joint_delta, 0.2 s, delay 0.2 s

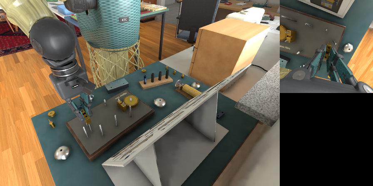R joints 142 38 14 109 -54 -48 15, 696 -370 115, 0 1 -100, 25 -97 -1, 14. Torso joints 574. Base. Camera 1069 -358 470, -67 35 -65, 47 88 -1

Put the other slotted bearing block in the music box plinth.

R499501497502496509502493 B500500500
